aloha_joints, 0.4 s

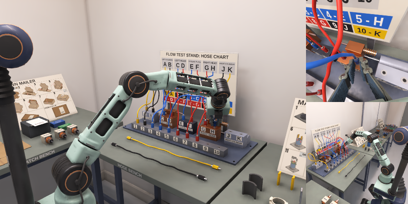R joints 15 38 -17 68 54 62 -83, 723 -145 108, 56 36 -75, 57 -82 3, 14. Torso joints 138. Base. Camera -340 -709 572, 71 64 -29, 66 -75 -4
[0.259, 0.667, -0.295, 1.195, 0.935, 1.074, -1.448, 0.10, 0.138, 0.000, 0.000, 0.000]

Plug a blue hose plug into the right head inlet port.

[0.264, 0.695, -0.276, 1.232, 0.950, 1.027, -1.491, 0.00, 0.138, 0.000, 0.000, 0.000]
